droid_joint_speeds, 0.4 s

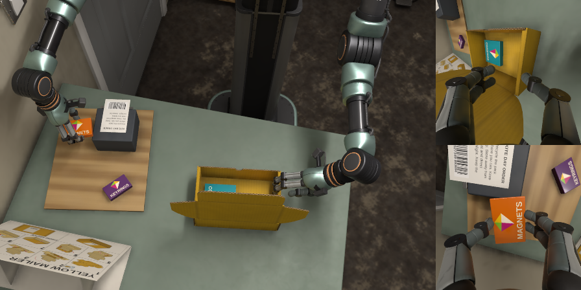R joints -4 54 75 65 -82 -27, 374 -544 125, -4 18 -98, 98 22 0, 48, tips 0 -32 145, 12 33 146, -12 34 146. L joints 20 -4 69 36 -88 -89, 528 54 127, 0 -64 -77, 0 77 -64, 44, tips 0 31 146, 12 -30 147, -12 -30 147. Torso joints 881. Base. Camera 971 -113 1278, -44 -2 -90, -6 100 1

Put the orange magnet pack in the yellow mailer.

[0.47, -0.49, 0.30, -0.55, -0.51, 0.54, 0.73, 0.000, 0.000, 0.000, 0.000, 0.000, 0.000, 0.000, 0.000, 0.000, 0.00, 0.00, 0.00, 0.00, 0.00, 0.00, 0.65, 0.000, 0.000, 0.000, 0.000, 0.000, 0.000, 0.000, 0.000, 0.000, 0.000, 0.000, 0.000, 0.000]
